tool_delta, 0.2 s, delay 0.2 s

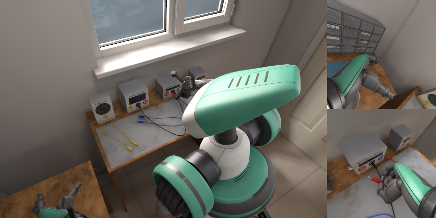R 96 816 864, -44 90 0, 47 23 85, 0, tips 18 37 106, 20 53 108, 7 45 63, -10 42 57, -22 41 51. L -327 643 235, -25 46 85, 95 -5 30, 96, tips 15 12 123, 21 -106 124, 4 -106 125, -13 -107 122, -28 -104 102. Base. Camera 1648, 1 73 69, 100 -2 0

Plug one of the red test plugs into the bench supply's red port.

R534415533505502533501t501510495i501491495r500500500l500501499 L500500500 B500500500
